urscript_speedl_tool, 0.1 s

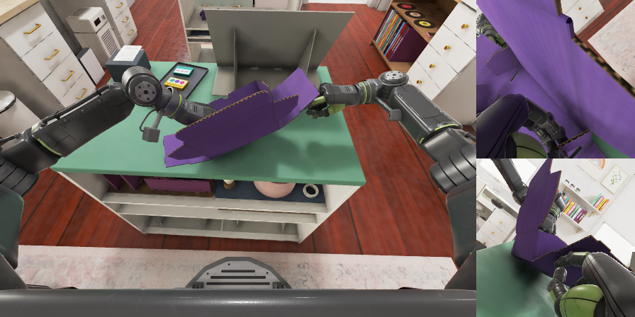R 205 428 445, -62 79 -3, -79 -62 -4, 0, tips 32 78 94, 29 111 121, 5 40 64, -10 38 59, -22 37 54. L -85 446 371, 1 99 13, -100 2 -8, 0, tips 15 -39 124, 24 -51 124, 6 -52 125, -10 -43 55, -22 -42 51. Base. Head 0 55. Camera 1228, 0 82 57, 100 0 0

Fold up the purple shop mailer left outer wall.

speedl(in_tool([-0.013, 0.035, -0.069, 0.04, 0.05, -0.06]), a=5) # right
rq_move(255) # right
set_thumb([0.000, 0.000, 0.000]) # right
set_index([0.000, 0.000, 0.000]) # right
set_middle([0.000, 0.000, 0.000]) # right
set_ring([0.000, 0.000, 0.000]) # right
set_little([0.000, 0.000, 0.000]) # right
speedl(in_tool([0.000, 0.000, 0.000, 0.00, 0.00, 0.00]), a=5) # left
rq_move(255) # left
set_thumb([0.000, 0.000, 0.000]) # left
set_index([0.003, -0.018, 0.014]) # left
set_middle([0.000, 0.000, 0.000]) # left
set_ring([0.000, 0.000, 0.000]) # left
set_little([0.000, 0.000, 0.000]) # left
set_base([0.000, 0.000, 0.00])
set_head([0.00, 0.00])
